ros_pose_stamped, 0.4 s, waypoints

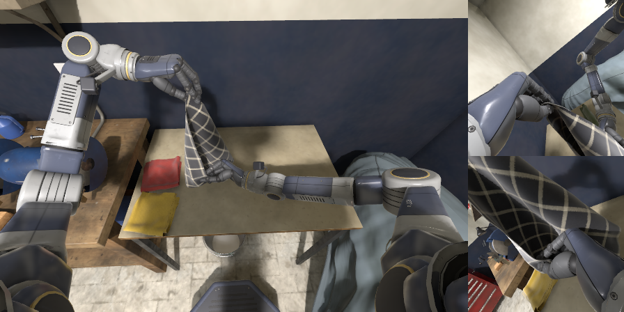R 459 79 985, -23 96 -18, 97 24 0, 0, tips 16 38 125, 25 47 125, 3 49 126, -13 47 121, -28 49 109. L 521 70 1242, -4 -62 -78, 6 78 -62, 0, tips 14 -40 125, 22 -51 126, 2 -48 126, -12 -47 122, -27 -49 110. Base. Head -3 50. Camera 112 -4 1504, 64 -4 -77, -5 -100 0
right_pose: {position: {x: 0.4588, y: 0.0787, z: 0.9845}, orientation: {x: -0.475, y: -0.602, z: -0.395, w: 0.506}}
right_gripper: {position: 0.0000}
right_thumb: {thumb_x: 0.0163, thumb_y: 0.0379, thumb_z: 0.1250}
right_index: {index_x: 0.0251, index_y: 0.0474, index_z: 0.1247}
right_middle: {middle_x: 0.0028, middle_y: 0.0488, middle_z: 0.1264}
right_ring: {ring_x: -0.0126, ring_y: 0.0472, ring_z: 0.1215}
right_little: {little_x: -0.0278, little_y: 0.0491, little_z: 0.1087}
left_pose: {position: {x: 0.5205, y: 0.0703, z: 1.2419}, orientation: {x: -0.037, y: -0.944, z: 0.328, w: 0.010}}
left_gripper: {position: 0.0000}
left_thumb: {thumb_x: 0.0142, thumb_y: -0.0397, thumb_z: 0.1250}
left_index: {index_x: 0.0220, index_y: -0.0505, index_z: 0.1258}
left_middle: {middle_x: 0.0021, middle_y: -0.0475, middle_z: 0.1257}
left_ring: {ring_x: -0.0124, ring_y: -0.0473, ring_z: 0.1218}
left_little: {little_x: -0.0271, little_y: -0.0493, little_z: 0.1096}
base: {forward: 0.0000, left: 0.0000, turn_left: 0.000}
head: {pan: -0.054, tilt: 0.872}

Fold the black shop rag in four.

right_pose: {position: {x: 0.4600, y: 0.0772, z: 0.9859}, orientation: {x: -0.480, y: -0.604, z: -0.395, w: 0.499}}
right_thumb: {thumb_x: 0.0180, thumb_y: 0.0623, thumb_z: 0.1153}
right_index: {index_x: 0.0194, index_y: 0.0358, index_z: 0.1198}
right_middle: {middle_x: 0.0045, middle_y: 0.0407, middle_z: 0.1219}
right_ring: {ring_x: -0.0125, ring_y: 0.0469, ring_z: 0.1212}
right_little: {little_x: -0.0277, little_y: 0.0499, little_z: 0.1087}
left_pose: {position: {x: 0.5214, y: 0.0709, z: 1.2426}, orientation: {x: -0.028, y: -0.944, z: 0.328, w: 0.009}}
left_thumb: {thumb_x: 0.0175, thumb_y: -0.0640, thumb_z: 0.1147}
left_index: {index_x: 0.0197, index_y: -0.0368, index_z: 0.1200}
left_middle: {middle_x: 0.0043, middle_y: -0.0403, middle_z: 0.1219}
left_ring: {ring_x: -0.0124, ring_y: -0.0476, ring_z: 0.1219}
left_little: {little_x: -0.0275, little_y: -0.0496, little_z: 0.1096}
base: {forward: 0.0001, left: -0.0002, turn_left: 0.000}
head: {pan: -0.065, tilt: 0.870}
